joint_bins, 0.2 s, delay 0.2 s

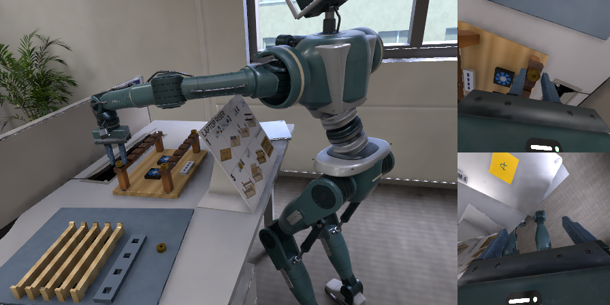R joints 89 44 -81 130 -85 97 -94, 326 -133 209, 0 0 -100, 0 -100 0, 110. L joints 105 73 -120 62 101 -78 121, 439 605 129, 0 0 -100, 72 69 0, 32. Torso joints 352. Base. Camera -602 930 605, 71 -55 -43, -64 -76 -9

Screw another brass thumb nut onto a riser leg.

128 128 128 128 129 128 128 255 132 128 123 128 130 129 108 37 127 128 128 128
